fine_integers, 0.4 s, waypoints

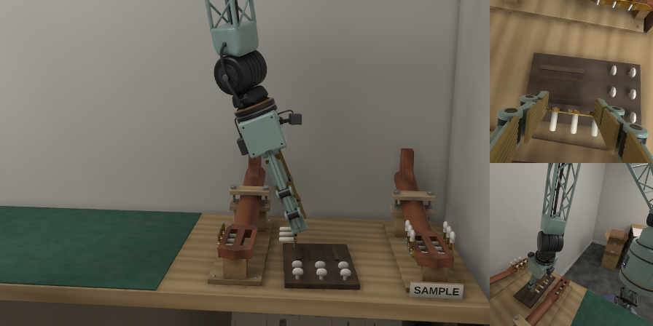R 605 521 106, 37 2 -93, 4 -100 -1, 74. Camera 632 -880 513, -10 97 -20, 99 10 1
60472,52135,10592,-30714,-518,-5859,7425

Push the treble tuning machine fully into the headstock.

56817,46868,10525,-30918,-51,-5788,6455
